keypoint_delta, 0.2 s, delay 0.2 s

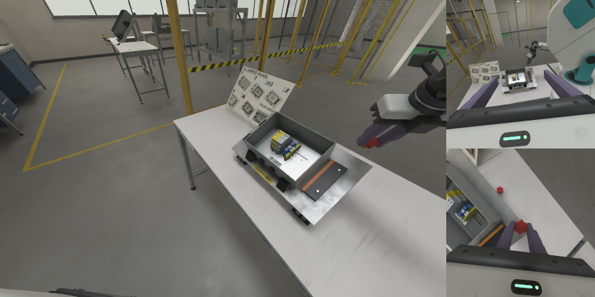R 429 279 331, 20 91 37, 96 -11 -25, 34. L -200 -38 84, 84 29 46, 49 -3 -87, 128. Base. Camera 545, 0 68 73, 100 0 0

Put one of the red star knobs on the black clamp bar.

R392530439533501490511481525 L500500500500500501499500500 B500500500
